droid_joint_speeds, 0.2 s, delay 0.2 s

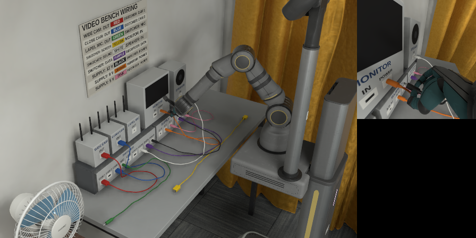R joints -16 31 7 110 104 -54 1, 542 36 161, 61 -1 -79, -1 -100 0, 2, tips 15 28 90, 15 47 91, 6 38 52. Torso joints 591. Base. Camera -395 1463 1174, 46 -72 -52, -84 -54 0

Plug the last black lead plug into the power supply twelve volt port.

[-0.08, 0.60, -0.09, -0.23, -0.29, 0.07, 0.46, 1.00, -0.004, -0.010, 0.007, -0.001, 0.005, 0.005, 0.000, 0.000, 0.000, 0.000, 0.000, 0.000, 0.00]
